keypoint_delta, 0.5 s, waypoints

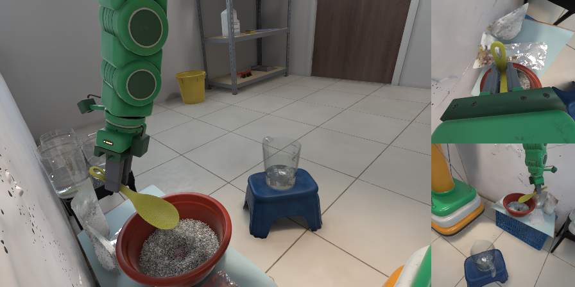R -226 269 394, -36 93 -6, 15 13 98, 19. Camera 677, -4 46 89, 100 10 0

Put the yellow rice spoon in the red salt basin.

R496574498500502518494497481
